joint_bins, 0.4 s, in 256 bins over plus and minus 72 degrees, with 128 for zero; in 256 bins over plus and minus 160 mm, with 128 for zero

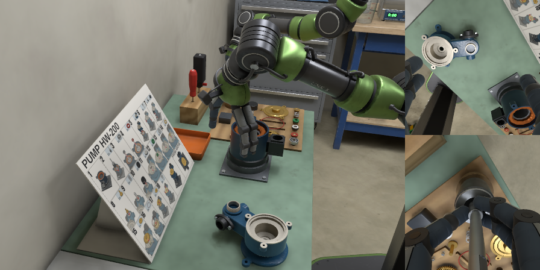R joints 48 24 60 40 -84 87, 489 -563 103, 0 0 -100, -76 -65 0, 4, tips 0 -11 144, 12 9 146, -12 11 147. L joints -4 22 92 33 -91 129, 618 122 280, 0 0 -100, 47 -89 0, 116, tips 0 67 146, 12 -66 147, -12 -66 147. Torso joints 797. Base. Camera 755 869 740, -9 -85 -52, -100 9 2

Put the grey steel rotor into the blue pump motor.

128 126 136 128 123 132 0 128 129 127 128 127 128 128 127 127 128 128 128 128 128 128 235 128 128 128 128 128 128 128 128 128 128 128 128 128
